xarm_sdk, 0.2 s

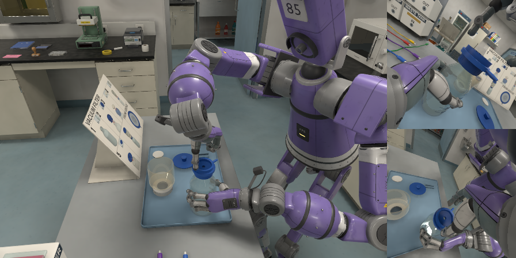R 464 -43 226, 0 0 -100, -91 -42 0, 78, tips 15 0 124, 24 93 125, 6 93 125, -10 40 66. L 465 -48 93, 1 -94 -34, -100 0 0, 77, tips 16 0 124, 21 -92 125, 4 -93 125, -13 -93 122. Base. Camera 819 422 712, -47 -69 -56, -82 57 0
right.set_servo_cartesian([463.7, -43.2, 225.8, -179.9, -0.1, -64.9])
right.set_gripper_position(689)
right.move_thumb(14.9, 0.2, 124.1)
right.move_index(23.6, 92.8, 125.4)
right.move_middle(6.5, 93.2, 125.2)
right.move_ring(-10.0, 40.3, 65.9)
left.set_servo_cartesian([465.0, -48.3, 92.7, -179.4, -69.9, -90.3])
left.set_gripper_position(684)
left.move_thumb(15.8, -0.1, 124.1)
left.move_index(20.8, -91.6, 125.4)
left.move_middle(4.0, -93.2, 125.1)
left.move_ring(-12.5, -93.3, 121.9)
base.move(0.0, 0.0, 0.0)

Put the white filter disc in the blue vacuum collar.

right.set_servo_cartesian([463.8, -43.0, 225.8, -179.9, -0.1, -64.9])
right.set_gripper_position(690)
right.move_thumb(14.9, 0.1, 124.1)
right.move_index(22.6, 95.8, 125.4)
right.move_middle(5.5, 87.2, 124.2)
right.move_ring(-10.0, 40.3, 66.0)
left.set_servo_cartesian([465.3, -47.9, 92.7, -179.9, -70.0, -89.8])
left.set_gripper_position(552)
left.move_thumb(17.5, -34.1, 122.1)
left.move_index(20.1, -73.4, 125.5)
left.move_middle(3.9, -82.9, 125.3)
left.move_ring(-11.6, -88.4, 121.6)
base.move(-0.1, 0.1, 0.0)
